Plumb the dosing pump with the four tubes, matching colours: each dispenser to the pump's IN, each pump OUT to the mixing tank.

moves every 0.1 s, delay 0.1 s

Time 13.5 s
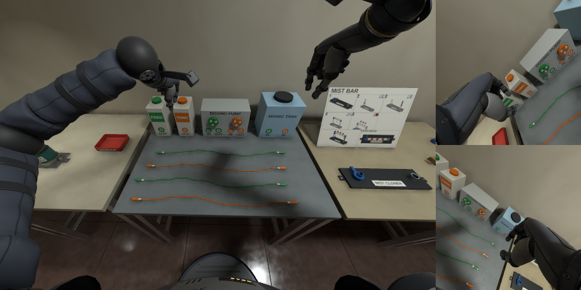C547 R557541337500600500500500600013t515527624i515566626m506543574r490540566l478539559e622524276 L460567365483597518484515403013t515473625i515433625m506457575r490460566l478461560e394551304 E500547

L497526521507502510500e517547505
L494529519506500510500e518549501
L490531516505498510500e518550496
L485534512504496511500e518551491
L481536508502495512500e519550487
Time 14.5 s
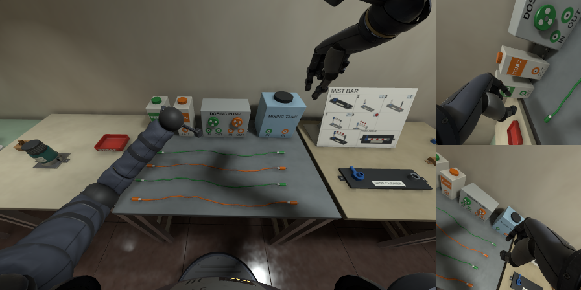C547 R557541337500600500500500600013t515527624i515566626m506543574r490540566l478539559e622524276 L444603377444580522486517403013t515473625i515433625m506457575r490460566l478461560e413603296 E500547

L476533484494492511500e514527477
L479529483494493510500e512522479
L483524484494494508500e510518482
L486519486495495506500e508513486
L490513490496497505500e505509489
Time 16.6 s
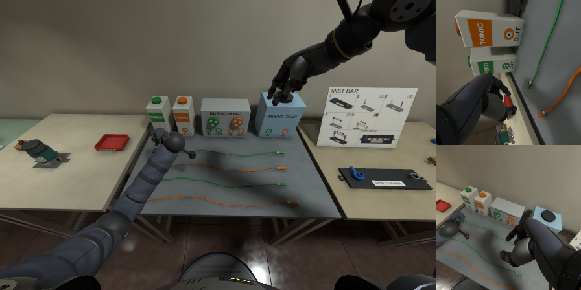C547 R533546337451586483495517598013t515527624i515566626m506543574r490540566l478539559e622531281 L428624365425566499501500400013t515473625i515433625m506457575r490460566l478461560e422620280 E500547

R464494500482505533500e499523510
R466489502480507536500e499528510
R471485505477508538500
R478481510473509539500
R486479517470511541500
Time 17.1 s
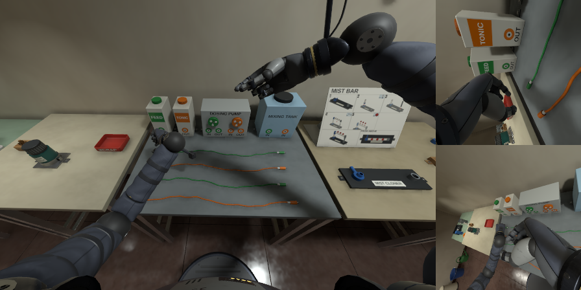C547 R514540338411535469486544589013t515527624i515566626m506543574r490540566l478539559e621543286 L428624365425566499501500400013t515473625i515433625m506457575r490460566l478461560e422620280 E500547

R495479524467513542500e499533503 Le500500500
R507482532464513542500
R518488540462514543500
R530498547460516544500
R541511552458517545500
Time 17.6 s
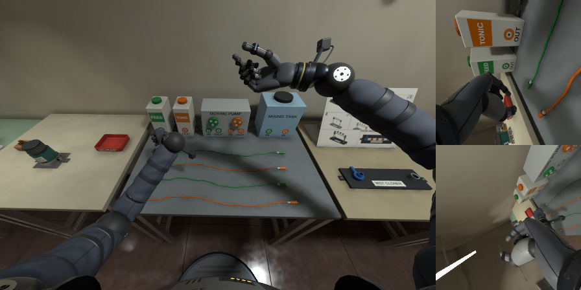C547 R516526357420441507452571552013t515527624i515566626m506543574r490540566l478539559e621560287 L428624365425566499501500400013t515473625i515433625m506457575r490460566l478461560e422620280 E500547

R547525552457517546500
R544537545457516546500
R533545533459514546500e490536495
R519547519463511546500e486535498
R508546508467510546500e483535499
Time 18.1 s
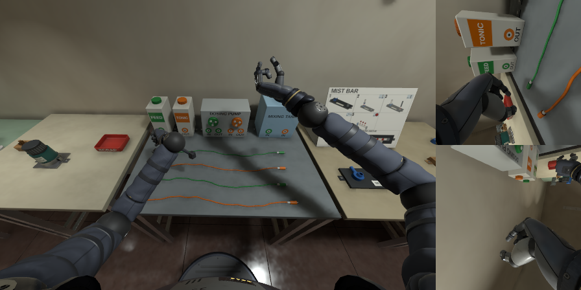C547 R540544383495437578410537524013t515527624i515566626m506543574r490540566l478539559e618579284 L428624365425566499501500400013t515473625i515433625m506457575r490460566l478461560e421620280 E500547

R503545502471510544500e480534500
R505542499475513539500e478533500
R510541498479516533500e476532499
R515541496482519527500e476530497
R519541494483521522500e475528496
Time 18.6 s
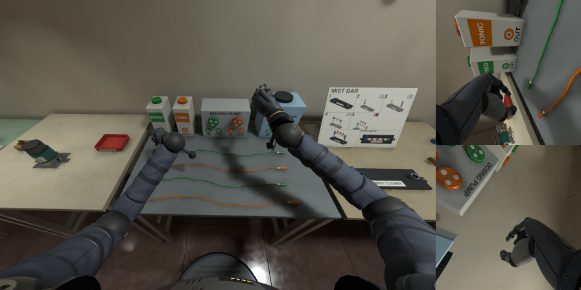C547 R547571385544496590411482542013t515527624i515566626m506543574r490540566l478539559e607598283 L428624365425566499501500400013t515473625i515433625m506457575r490460566l478461560e422620280 E500547

R520541492483522518500
R519542488484522515500
R517542484484521513500e475523494
R515541481484519512500e476521493
R513538478485518511500e477518493
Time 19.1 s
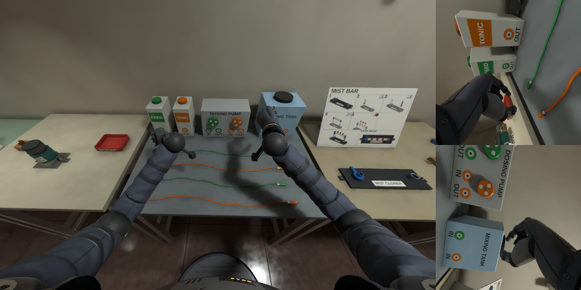C547 R558596377569539561443477579013t515527624i515566626m506543574r490540566l478539559e594612280 L428624365425566499501500400013t515473625i515433625m506457575r490460566l478461560e422620280 E500547

R511535476485518510500e478516493
R510532476486517508500e479514493
R511528477488517507500e481512493
R515524480490517506500e483511493
R520519484492517504500e484509494
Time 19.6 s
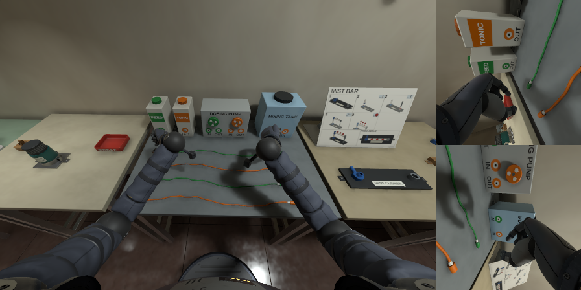C547 R565616363574563523476492597013t515527624i515566626m506543574r490540566l478539559e583621275 L428624365425566499501500400013t515473625i515433625m506457575r490460566l478461560e422620280 E500547

R522513488494516501500e487507496
R520507493496512500500e491504498
R515504496498508499500e494503499
R510502498499506499500e496502499
R505500499
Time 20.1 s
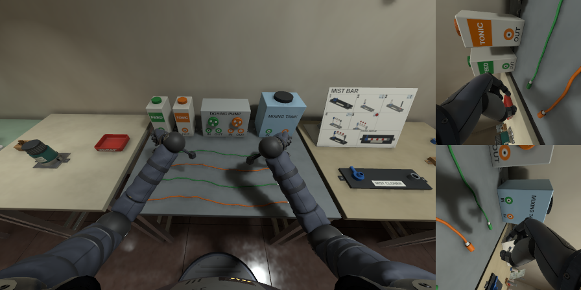C547 R575621357575566500499500600013t515527624i515566626m506543574r490540566l478539559e577624273 L428624365425566499501500400013t515473625i515433625m506457575r490460566l478461560e422620280 E500547

hold
hold
R500501506 L500501503
R500503513 L500501507
R500506520 L501502512
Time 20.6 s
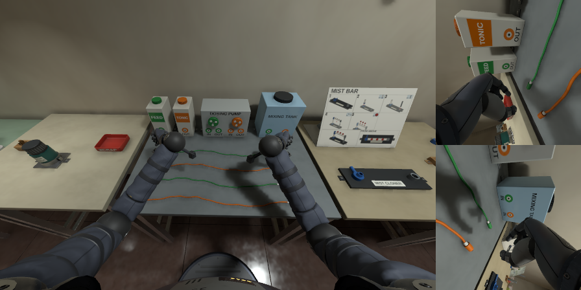C547 R576621358575566499501500600013t515527624i515566626m506543574r490540566l478539559e577624274 L428624365425566499501500400013t515473625i515433625m506457575r490460566l478461560e422620281 E500547

R500507525 L501503515
R500507526 L500504514
R500507525501499499500 L500503513
R500505519 L500502511
R500503513 L501502508
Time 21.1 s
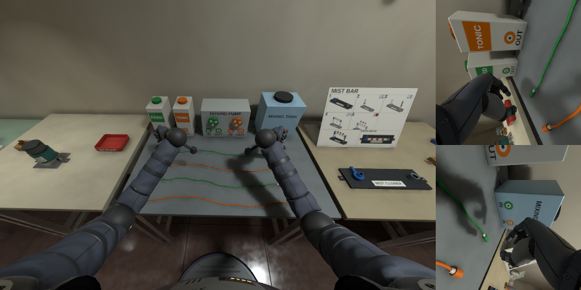C547 R576625372576565500500500600013t515527624i515566626m506543574r490540566l478539559e573621280 L428626373425566499501500400013t515473625i515433625m506457575r490460566l478461560e424618285 E500547

hold
R501500501
R501500500
hold
R500501500 L499501500
R500506500 L500506500
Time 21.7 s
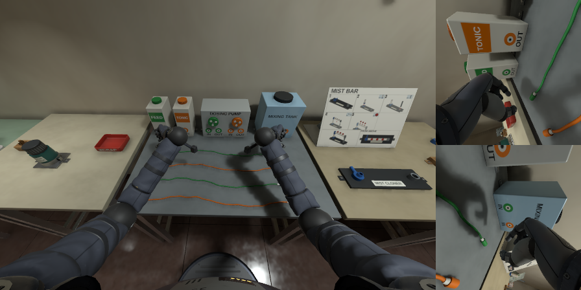C547 R576626374576565500500500600013t515527624i515566626m506543574r490540566l478539559e573620282 L428626374425566499501500400013t515473625i515433625m506457575r490460566l478461560e425617286 E500547

R500513500 L500513500501501500500
R501521500500500501500 L501520500
R501526500 L501526499500501501500
R501527500 L501527499
R500525500 L500525500
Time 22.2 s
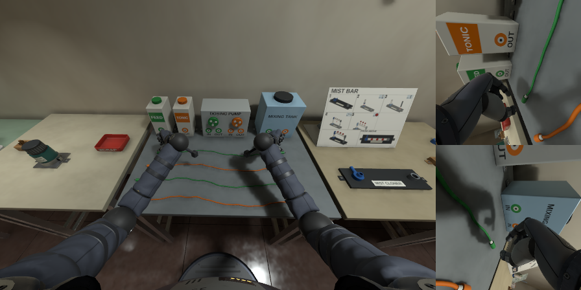C547 R577635374575566500500500600013t515527624i515566626m506543574r490540566l478539559e572621280 L429635374424565501499500400013t515473625i515433625m506457575r490460566l478461560e425619283 E500547

R500519500 L500519500
R500513500 L500512499
R500507500 L500506499
L500502500
hold
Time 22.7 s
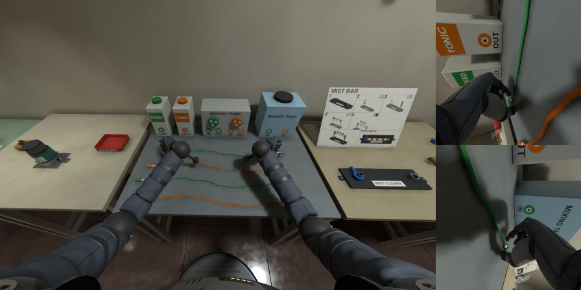C547 R577644374575566500500500600013t515527624i515566626m506543574r490540566l478539559e572623278 L429644374424565501499500400013t515473625i515433625m506457575r490460566l478461560e426621280 E500547

hold
Rt501505500i501494500 Lt500493500i500505500
hold
Ri501494500 Lt501493500i501505500
Rt500504500i501492499 Lt501494500i501506500
Rt500504500 Lt500495500
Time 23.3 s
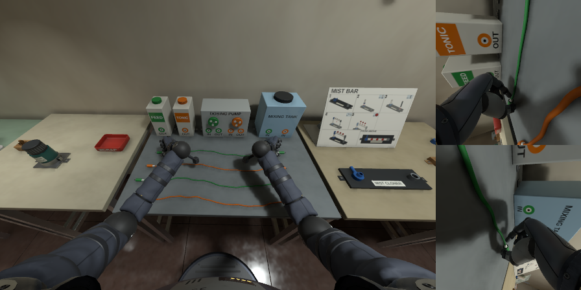C547 R577644375575566500500500600007t515531624i515563626m506543574r490540566l478539559e572623278 L429644374424565501499500400005t515467625i515438626m506457574r490460566l478461560e426621281 E500547

Ri501493499 Lt500494500i500506500
Rt500504500i501494500 Lt500497499i500504499
Rt500504500i501494500 Lt501493497i501507497m500500498r500500498l500500498
Rt500504500i501493499 Lm500500497r500500497l501500497
Rt500501500i501495499 Lt501494499i501505499
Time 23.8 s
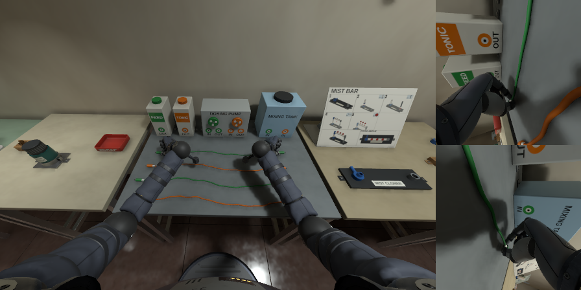C547 R577644375575566500500499600000t515536624i516558627m506543574r490540566l478539559e572623278 L429644374424565501499500400000t515463625i516443625m506457574r490460566l478461560e426621281 E500547

Rt501505498i502491497m500500499r500500499l501500499 Lm500500497r500500497l501499497
Rt501507497i502489496m500500497r500500497l501500497 Lm500500497
Rt501509497i502488496 Lt500495498m500500497r500499498
Rm500500497r500500497
Rm500500497r500500497l501501498
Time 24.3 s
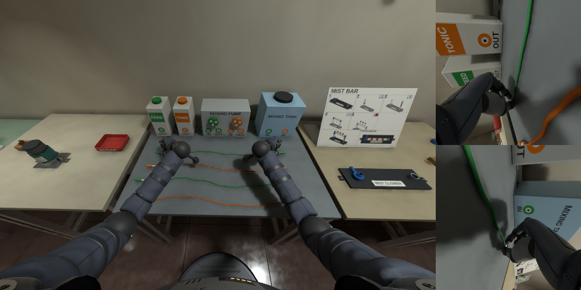C547 R577644375575566501500499600000t515537624i516555626m506543572r490540563l479539557e572623278 L429644374424565501499500400000t515462625i516443626m506456569r490460562l479460556e426621281 E500547

Rm500500497l501501498
Ri502489496m500500497r500500497l500501498
R499498500 L500497500
R497491500m500500497r500501497l500500498 L500491501500501500500
R491483501500497500500t501507498i502491497m500500497 L499487502500505500500
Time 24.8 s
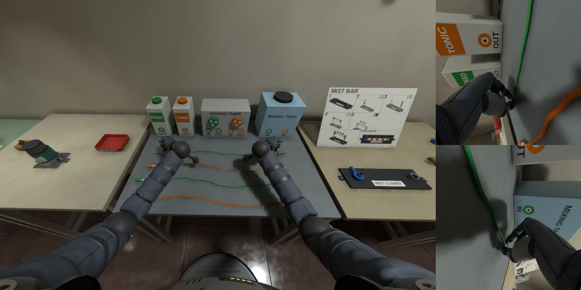C547 R577643374575566500500500600000t515537624i516555626m506544568r490540560l479541554e572623278 L429643374424565501499500400000t515462624i516443626m506457569r490459561l479460555e426621281 E500547

R482479501500491500500t500505499i501494498l500501498 L499488501500509499500
R472480502499487501500m500501500r500501500l500501500 L498491500500513499500
R464483503499484501500t500505499m500500501r500501501l500500501e499498504 L498492501499516499500
R460486504500483501500m500500502r500500502l501499502 L498491503499518499500t501495499m500500499r500499498l500500499
R459488504500482501500 L497491503500519499500
